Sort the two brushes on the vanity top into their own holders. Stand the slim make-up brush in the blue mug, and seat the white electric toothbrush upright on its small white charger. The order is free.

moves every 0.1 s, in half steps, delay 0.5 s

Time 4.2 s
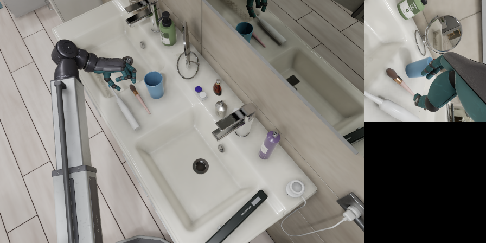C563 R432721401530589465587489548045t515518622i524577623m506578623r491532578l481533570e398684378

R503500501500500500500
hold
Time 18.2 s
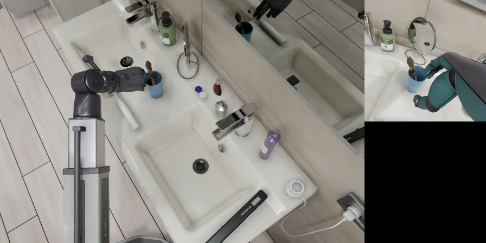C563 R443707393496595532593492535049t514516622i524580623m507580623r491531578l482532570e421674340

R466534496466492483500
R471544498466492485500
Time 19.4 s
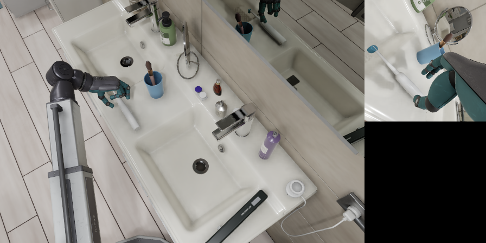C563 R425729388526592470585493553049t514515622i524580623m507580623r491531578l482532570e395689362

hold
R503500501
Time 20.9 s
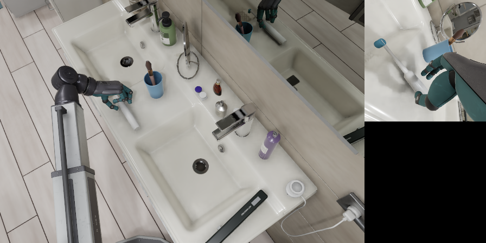C563 R426736389527591469585493552038t516523621i524576623m507576623r492531577l482532569e395696363

Rt500505500i500496500m500496500
Rt500505500
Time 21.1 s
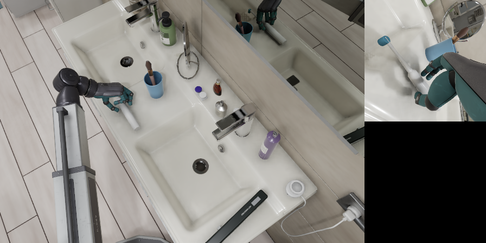C563 R426739389527591469585493552039t516521622i524575623m507575622r492531578l482532570e395698363

Rt500505500i500496500m500496500
Rt500504500i500497500m500496500
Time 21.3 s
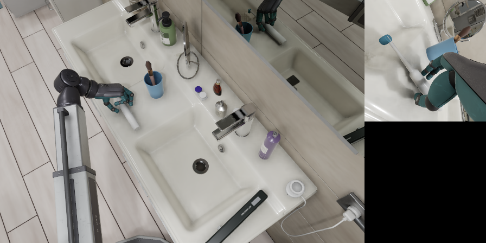C563 R426740389527591469585493552043t515519622i524576623m507577623r492531579l482533571e395699363

Rt500504500i500497500m500496500
Rt500504500i500497500m500496500
Rt500504500i500497500m500496500
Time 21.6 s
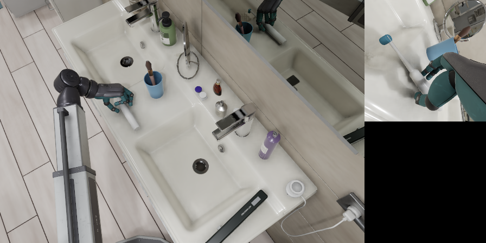C563 R426740389527591469585493552037t515522622i524574623m507574623r492531579l482533571e395699363

Rt500504500i500496500m500496500
Rt500499500m500501500
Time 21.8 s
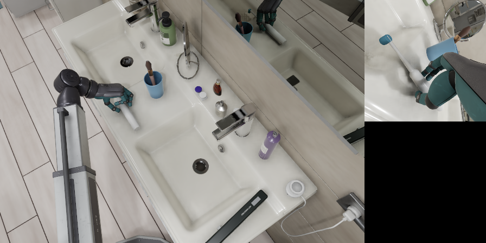C563 R426740389527591469585493552032t515525622i524572623m507572623r492531579l482533571e395699363

Ri500496500m500501500
Ri500496500
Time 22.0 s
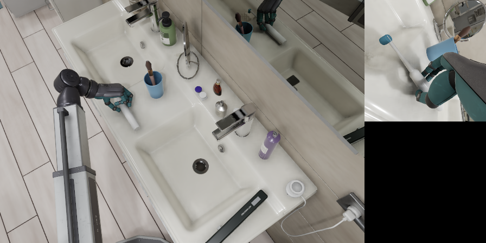C563 R426740389527591469585493552028t515527622i524570623m507569623r492531579l482533571e395699363

Rt500503499i500501500m500499500
Rt501512497i499497499m499495499r500500497l501499498
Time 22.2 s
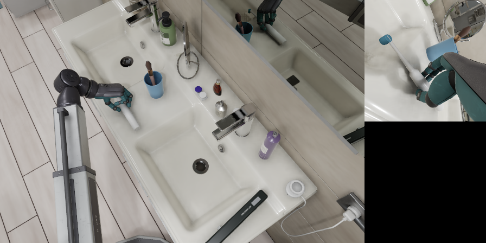C563 R426740389527591469585493552025t515528622i524568623m507568623r492531579l482533571e395699363

Rt502518494i499494498m499492497r500499496l501499496
Rt501514496r500499496l502499496
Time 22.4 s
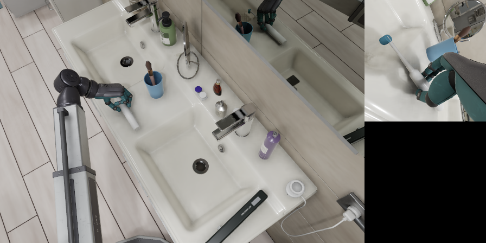C563 R426740389527591469585493552025t515528622i524566623m507568623r492531579l482533571e395699363

Rt501514495i499492498m500492497r500499496l502499496
R503494501r500499496l502500496
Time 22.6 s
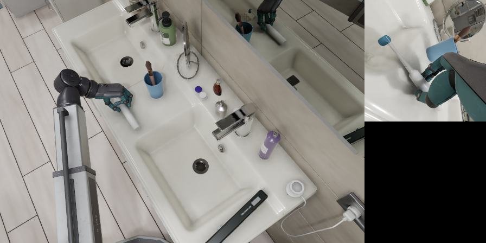C563 R426740389527591469585493552025t515527622i524565623m507569623r492531579l482533571e395699363

R503484501t501515495r500499496l501499496
R501470502i499492498r500499496l501499496
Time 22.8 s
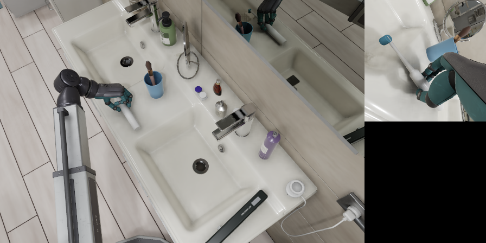C563 R426740389527591469585493552022t515530622i524566623m506568623r492531577l482532570e395699363

R500458500t501516494m499492497r500499496l500499496
R502450499t501517494i499491498m499491497r500499496
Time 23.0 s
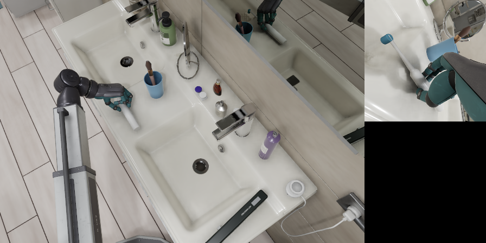C563 R426740389527591469585493552021t515530622i524565623m506567622r492530575l483531567e395699363

R503450501t501519493i499490498m500490497r500499496l500500498
R503460501t502520492i498489497m500489496r500499496l501501498
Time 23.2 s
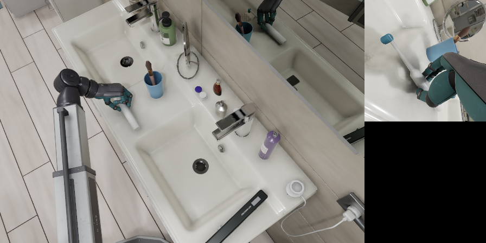C563 R426739389527591469585493552021t515530622i524565622m506567622r492530573l484531564e395699363

R503474501r500500496
Rl500501499
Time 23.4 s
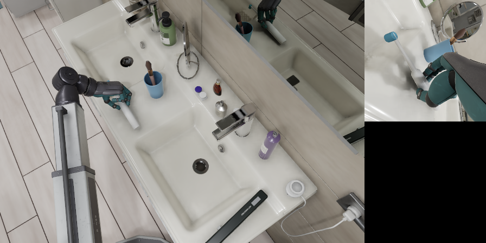C563 R426736389526591469585493552021t515530622i524565622m506567622r492529571l484530561e395696363

R503496501
hold
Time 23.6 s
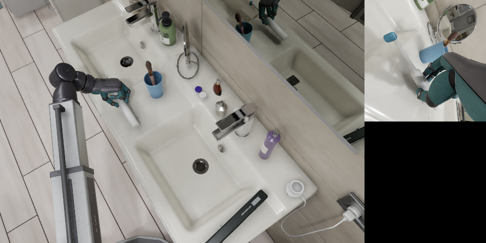C563 R426730389526591469585493552021t515531622i524565622m506567622r492529569l483530559e395692363

Rr500501498
hold
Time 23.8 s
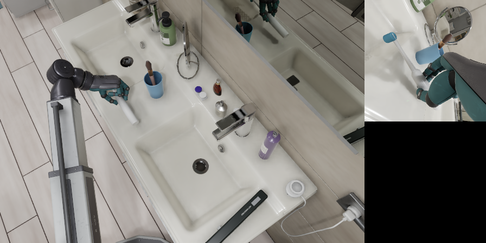C563 R426727389526591469585493552020t515531622i523564622m507567623r492528567l484530558e395688363

R507496495502502499500
R515488488504504499500
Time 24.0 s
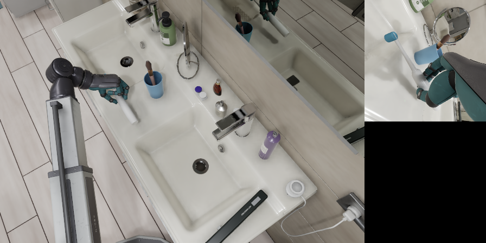C563 R426726389526591469585493552020t515531621i523565622m506567623r492528565l483531557e395687363

R529476476510508498500
R544466464516512496500
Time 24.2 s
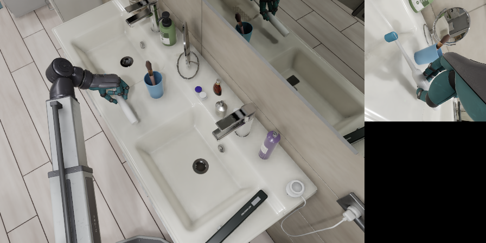C563 R426726389526591469585493552020t515531621i523565622m506567623r492528565l483531557e395687363

R558454450522518496500
R567444440526520494500
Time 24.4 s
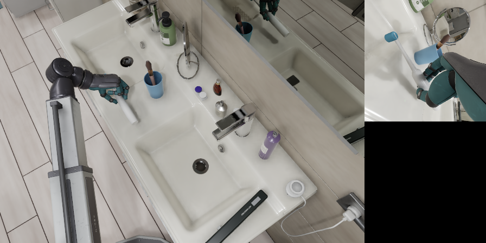C563 R426726389526591469585493552020t515531621i523565622m506567623r492529564l483531557e395687363

R572440436526522494500
R573440434526522494500
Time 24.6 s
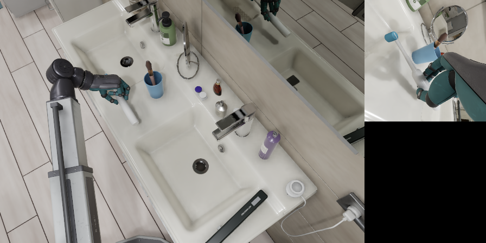C563 R428724387527592470586491550020t515531621i523565622m506567623r492529564l483531557e396686362

R572440436527522492500
R572440436527522492500
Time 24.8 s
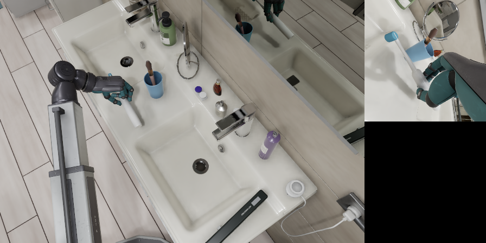C563 R433720383526593476588487545020t515531621i523565622m506567623r492529564l483531557e399684357

R574440435527524492500
R574442435528524494500
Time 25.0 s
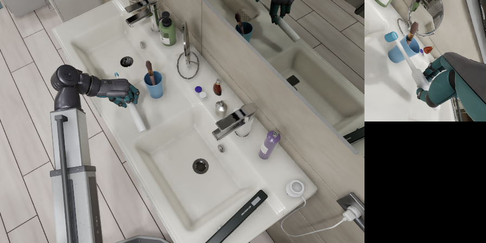C563 R440714376526595483591481537020t515531621i523565622m506567623r492529564l483531557e404680350

R574444435528522494500t501520493
R576446437527522492500
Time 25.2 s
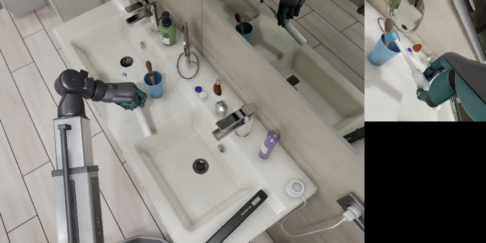C563 R447708370527596490593477527020t515531621i523565622m506567623r492529564l483531557e409676343

R579450438527524492500
R582454439528524494500
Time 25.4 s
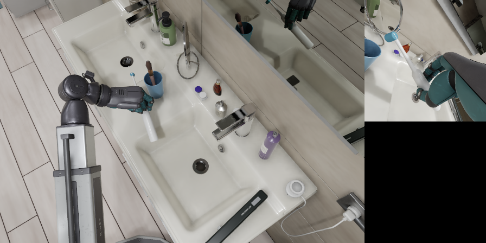C563 R454702363529596498595472517020t515531621i523565622m506567623r492529564l483531557e414673335

R586460439528524494500
R589466440529524491500
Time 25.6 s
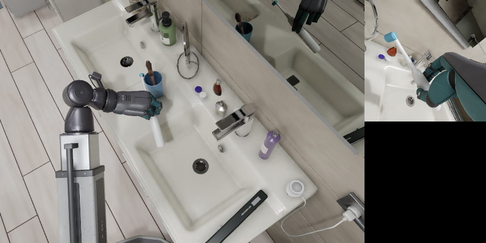C563 R462696356530595505595469506020t515531621i523565622m506567623r492529564l483531557e419670328

R593472445529524491500
R596478448529524493500
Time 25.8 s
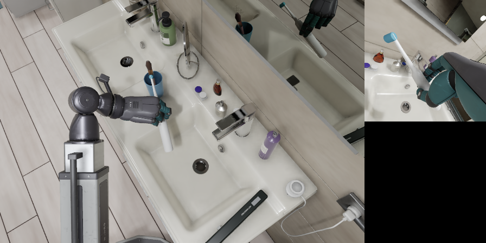C563 R470690350533593512594467495020t515530622i523565622m506567623r492529564l483531557e425667322

R599484451529524493500
R602488454529524491500
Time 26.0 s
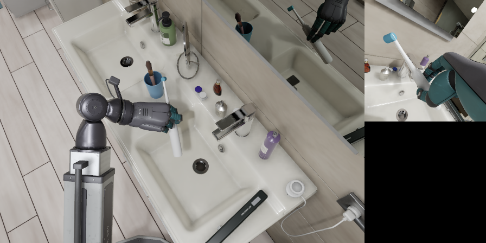C563 R479686344536591519593467484020t515530622i523564622m506567623r492529564l483531557e430664316

R602496459527524492500
R605502460528524494500
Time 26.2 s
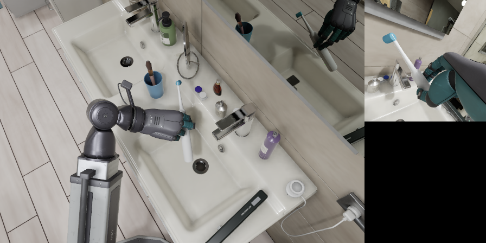C563 R488682337541588525590466472020t515530622i523564622m506567623r492529564l483531557e436663310

R603512461528522494500
R603518461525522493500
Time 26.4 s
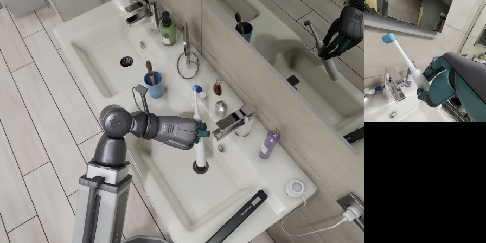C563 R498680332544584531587468462020t514530622i523564622m506567623r492529564l483531557e443663306

R601526461525522493500
R602530463526522494500
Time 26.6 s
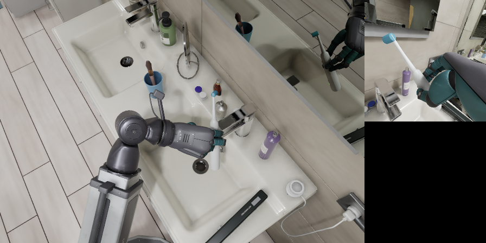C563 R509679327550579536582471451020t514530622i523564622m506567623r492529564l483531557e450663302

R600536466526522494500
R601536468526520494500
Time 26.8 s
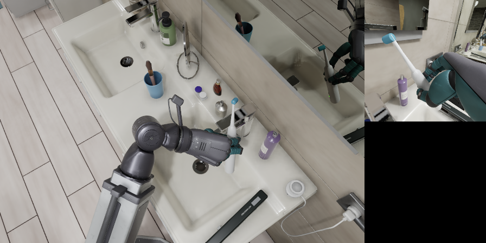C563 R520679323554575539577475442020t514530622i523564622m506567623r492529564l483531557e458665300

R600536470523520493500
R600534470523520493500
